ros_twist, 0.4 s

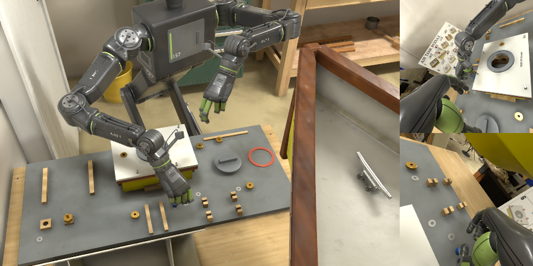R 553 -326 59, 0 1 -100, 98 18 0, 12, tips 17 27 106, 18 64 107, 6 44 74, -10 40 65, -22 40 59. L 440 -120 251, 1 0 -100, -37 93 0, 78, tips 15 0 125, 24 -93 126, 7 -93 125, -10 -40 66, -21 -39 60. Base. Camera 1205 -706 1095, -58 41 -70, 57 82 1

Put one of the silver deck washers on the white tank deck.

right_twist: {linear: {x: -0.001, y: 0.010, z: -0.010}, angular: {x: 0.00, y: 0.00, z: 0.00}}
right_gripper: {position: 0.000}
right_thumb: {thumb_x: 0.003, thumb_y: 0.025, thumb_z: -0.009}
right_index: {index_x: 0.003, index_y: -0.015, index_z: -0.007}
right_middle: {middle_x: 0.001, middle_y: 0.000, middle_z: -0.002}
right_ring: {ring_x: 0.000, ring_y: 0.000, ring_z: -0.002}
right_little: {little_x: -0.001, little_y: 0.001, little_z: -0.003}
left_twist: {linear: {x: 0.000, y: 0.000, z: 0.000}, angular: {x: 0.00, y: 0.00, z: 0.00}}
left_gripper: {position: 0.078}
left_thumb: {thumb_x: 0.000, thumb_y: 0.000, thumb_z: 0.000}
left_index: {index_x: 0.000, index_y: 0.000, index_z: 0.000}
left_middle: {middle_x: 0.000, middle_y: 0.000, middle_z: 0.000}
left_ring: {ring_x: 0.000, ring_y: 0.000, ring_z: 0.000}
left_little: {little_x: 0.000, little_y: 0.000, little_z: 0.000}
cmd_vel: {linear: {x: 0.000, y: 0.000}, angular: {z: 0.000}}
